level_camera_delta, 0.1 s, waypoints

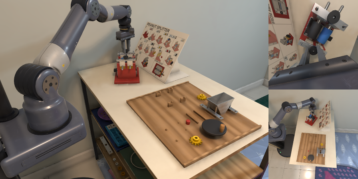R -64 421 1190, 0 100 0, -70 0 -71, 26. Base. Camera 1423, -2 51 86, 100 3 0

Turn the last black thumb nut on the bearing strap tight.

R497500502500574500474 B500500500
